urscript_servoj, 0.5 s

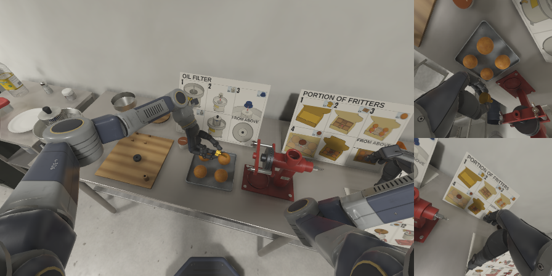R joints 22 36 39 116 -1 -114 -37, 358 -476 1071, 0 0 -100, 91 -42 0, 96, tips 15 -12 123, 21 106 124, 4 106 125, -13 107 122, -28 104 102. L joints 14 75 -93 48 120 -84 102, 499 -36 988, -43 -86 -27, 12 -35 93, 20, tips 15 -29 124, 24 -64 126, 6 -65 125, -10 -43 56, -22 -42 51. Torso joints 669. Base. Head 0 50. Camera 112 -1 1526, 64 0 -77, 0 -100 0
servoj([0.3896, 0.6369, 0.6795, 2.0203, -0.0167, -1.9983, -0.6488]) # right
rq_move(0) # right
set_thumb([0.015, -0.012, 0.123]) # right
set_index([0.021, 0.106, 0.124]) # right
set_middle([0.004, 0.106, 0.125]) # right
set_ring([-0.013, 0.107, 0.122]) # right
set_little([-0.028, 0.104, 0.102]) # right
servoj([0.2361, 1.3133, -1.6272, 0.8374, 2.1023, -1.4577, 1.7783]) # left
rq_move(203) # left
set_thumb([0.015, -0.029, 0.124]) # left
set_index([0.024, -0.064, 0.126]) # left
set_middle([0.006, -0.065, 0.125]) # left
set_ring([-0.010, -0.043, 0.056]) # left
set_little([-0.022, -0.042, 0.051]) # left
set_torso([0.669])
set_base([0.000, 0.000, 0.0000])
set_head([0.0022, 0.8706])

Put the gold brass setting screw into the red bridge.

servoj([0.3893, 0.6357, 0.6802, 2.0205, -0.0159, -1.9976, -0.6488]) # right
servoj([0.1273, 1.1914, -1.5182, 0.7127, 2.2574, -1.4143, 1.9117]) # left
rq_move(242) # left
set_thumb([0.019, -0.059, 0.111]) # left
set_index([0.021, -0.046, 0.119]) # left
set_middle([0.006, -0.048, 0.118]) # left
set_little([-0.021, -0.042, 0.051]) # left
set_base([0.000, 0.000, -0.0002])
